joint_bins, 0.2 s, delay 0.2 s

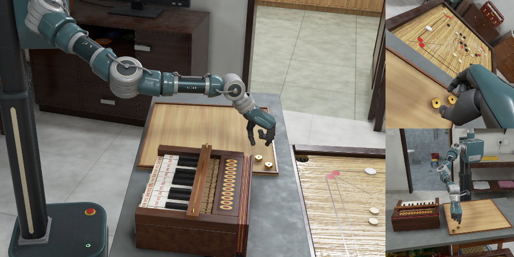R joints 61 39 -53 45 54 -51 12, 730 -399 79, -1 -1 -100, 98 -17 -1, 17, tips 15 24 124, 15 69 125, 6 43 74, -10 40 66, -22 39 59. Torso joints 728. Base. Camera 310 -1855 960, 12 86 -49, 99 -12 2

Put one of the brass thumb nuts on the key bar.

127 126 128 124 128 131 126 44 128 128 128 128 128 128 128 128 128 128 128 128 128 128 128 128 128 128 128
